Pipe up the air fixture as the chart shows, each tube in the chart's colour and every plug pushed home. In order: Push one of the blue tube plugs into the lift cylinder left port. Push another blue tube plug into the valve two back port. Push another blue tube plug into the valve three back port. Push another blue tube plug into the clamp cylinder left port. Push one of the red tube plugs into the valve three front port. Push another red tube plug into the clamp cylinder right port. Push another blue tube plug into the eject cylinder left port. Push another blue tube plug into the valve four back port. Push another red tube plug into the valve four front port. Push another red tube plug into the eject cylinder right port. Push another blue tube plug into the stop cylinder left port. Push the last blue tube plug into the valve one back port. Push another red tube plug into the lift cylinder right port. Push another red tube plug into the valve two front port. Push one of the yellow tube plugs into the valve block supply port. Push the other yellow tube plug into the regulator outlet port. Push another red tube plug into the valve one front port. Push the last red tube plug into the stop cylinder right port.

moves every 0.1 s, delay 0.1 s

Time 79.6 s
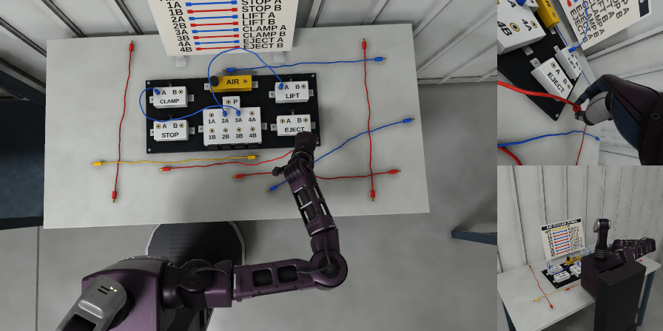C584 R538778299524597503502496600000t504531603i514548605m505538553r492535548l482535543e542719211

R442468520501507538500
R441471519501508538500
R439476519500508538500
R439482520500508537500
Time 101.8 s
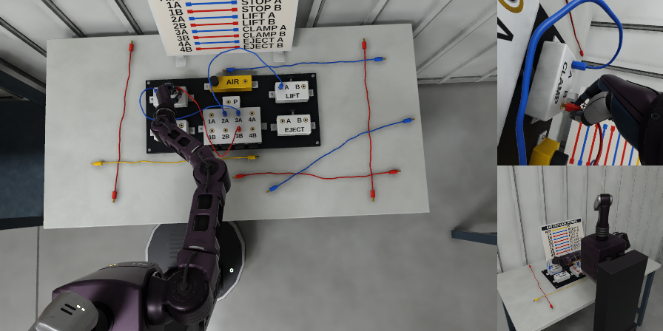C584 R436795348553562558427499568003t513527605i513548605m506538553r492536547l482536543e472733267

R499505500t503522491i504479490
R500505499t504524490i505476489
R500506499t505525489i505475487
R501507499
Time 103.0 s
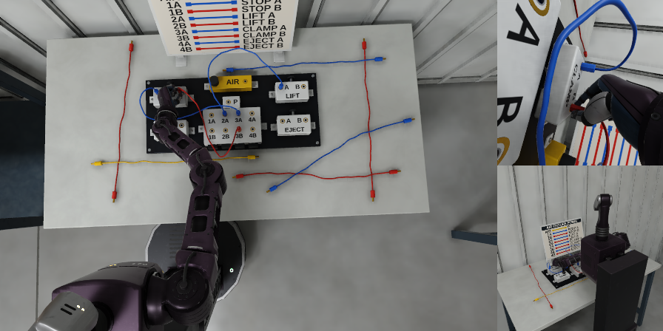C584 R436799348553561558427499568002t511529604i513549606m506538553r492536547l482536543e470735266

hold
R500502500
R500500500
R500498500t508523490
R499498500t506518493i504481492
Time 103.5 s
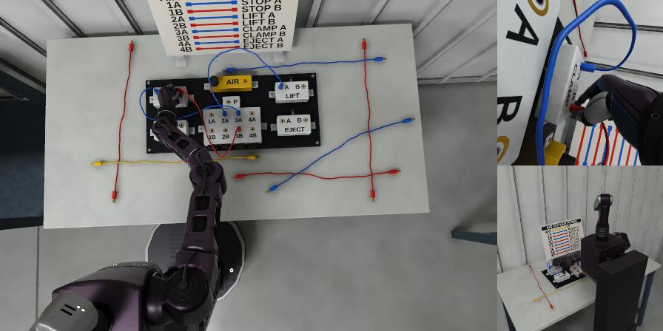C584 R436798348553562558427499568002t512529604i513549606m506538553r492536547l482536543e470735266

R499498500t501506498i501493498
Rt498499500i500501500
Rt499497500i500503500
Rt499496500i499505500
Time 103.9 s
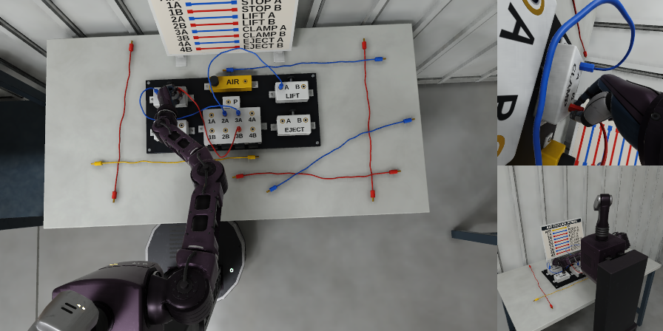C584 R436798348553562558427499568006t512526604i513551606m506538553r492536547l482536543e470735267

Rt499493500i499509500m500499504r500499503l500498502
Rt500495500i500506500m500499503l500499502
Rt500498500m500499506r500498506l500499503
Rt501500500m500500504
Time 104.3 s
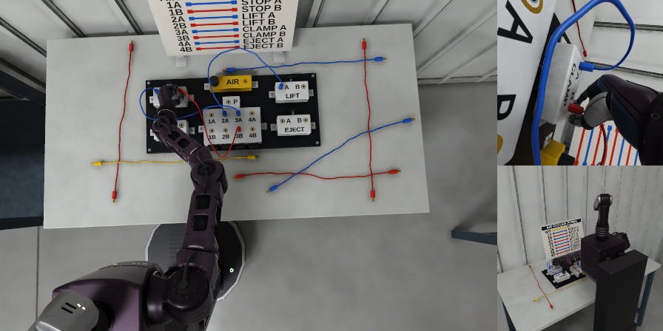C584 R436798348553562558427499568015t512520604i513558606m506537556r492534550l481534545e470734267

Rr500500503l501498503
Rm500500502r500500502l501498503
Rr500500502l501499503
Rm500500502
hold
Rm500500502
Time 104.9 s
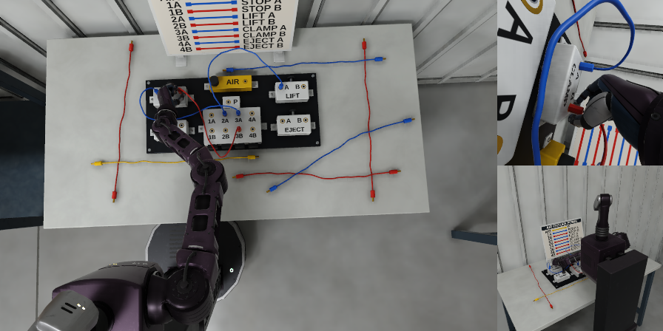C584 R436798348553562558427499568014t512520604i513558606m506536562r492534555l483532550e470734267

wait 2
R495492495
R491483490
R488471487
R489462487e518483508
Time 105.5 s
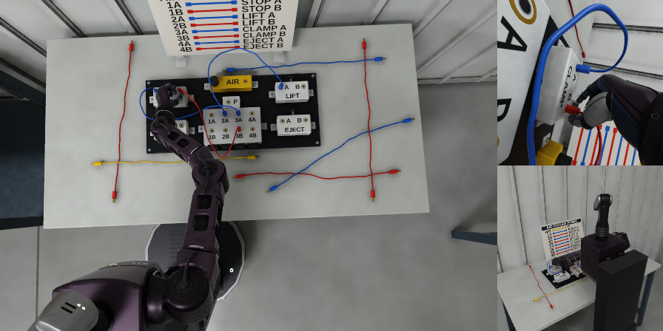C584 R434794346553562558427499568014t512520604i513558606m506536562r492534555l483532550e474733267

R490451489e520476511
R491442491e519472512
R493439493e517472511
R495442495e513472510
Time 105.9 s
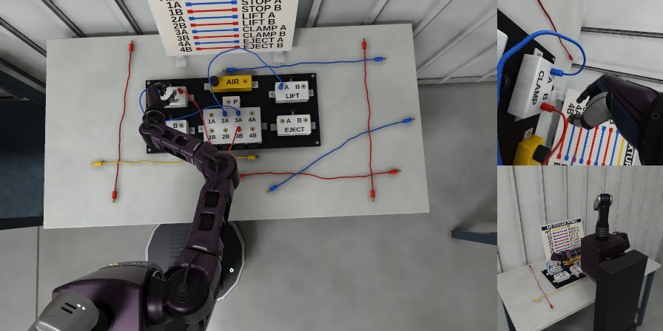C584 R431775342553562558427499568014t512520604i513558606m506536562r492534555l483532550e481723271

R497455496
R498468498
R499483499
hold
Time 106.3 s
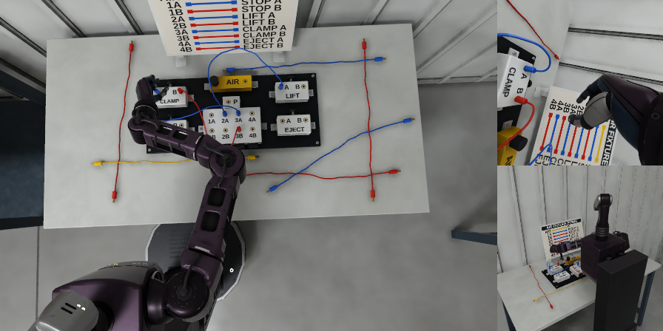C584 R430760341553562558427499568014t512520604i513558606m506536562r492534555l483532550e484717274

hold
hold
hold
B501495500
B502487500
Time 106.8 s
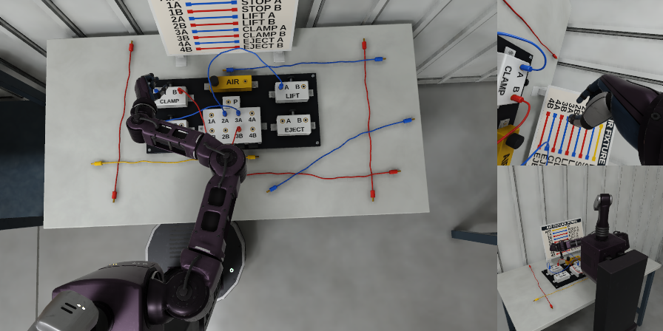C584 R430759342553562558427499568014t512520604i513558606m506536562r492534555l483532550e484717274

B504477500
B506467500
B508458500
B509451500
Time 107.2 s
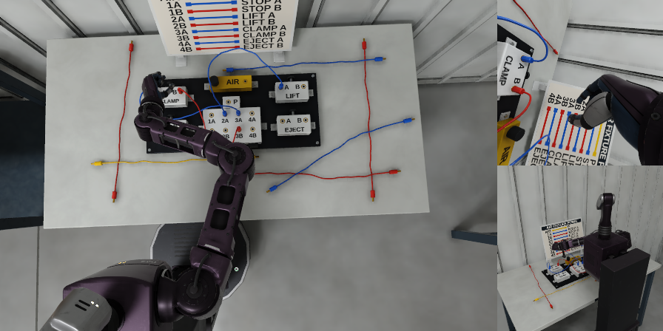C584 R440759344553562558427499568014t512520604i513558606m506536562r492534555l483532550e497717276

B510445501
B511440501
B512438500
B512436500
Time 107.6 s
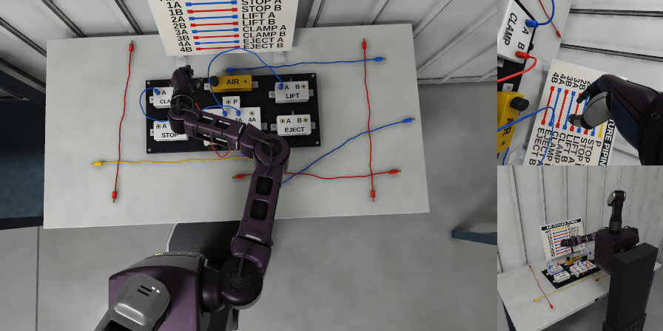C584 R463759349553562558427499568014t512520604i513558606m506536562r492534555l483532550e521717282

B512437500
B511439500
B511441500
B510447501
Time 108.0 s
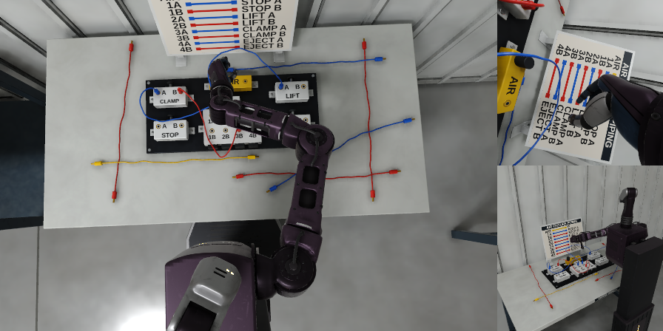C584 R489759355553562558427499568014t512520604i513558606m506536562r492534555l483532550e546717287

B509452501
B507460500
B505469500
B504479500
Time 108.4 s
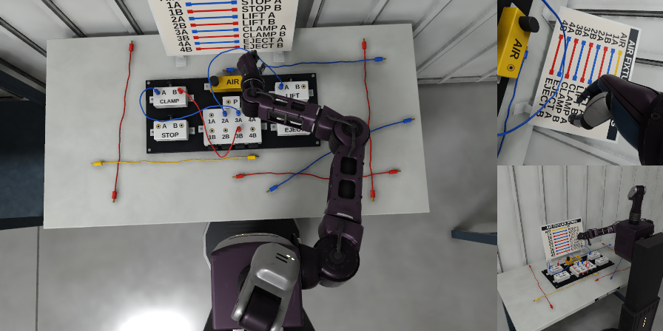C584 R508759359553562558427499568014t512520604i513558606m506536562r492534555l483532550e562717291

B502488500
hold
hold
hold
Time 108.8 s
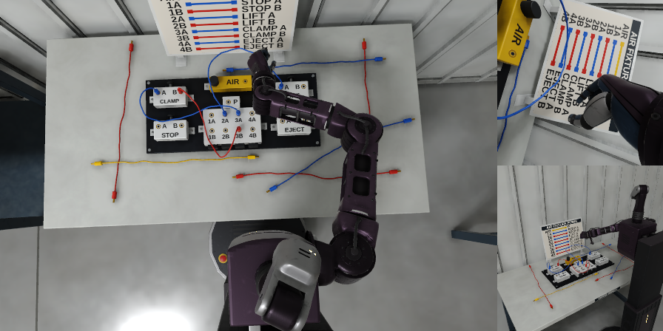C584 R512759359553562558427499568014t512520604i513558606m506536562r492534555l483532550e565717292

hold
hold
hold
hold
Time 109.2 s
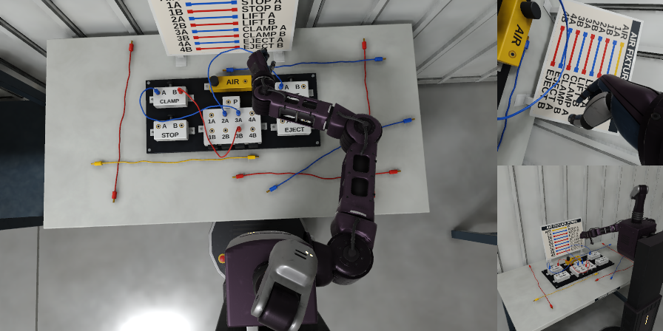C584 R512759359553562558427499568014t512520604i513558606m506536562r492534555l483532550e566717292

hold
R501499488497501504500
R504499476494502508500
R508500459489503514500
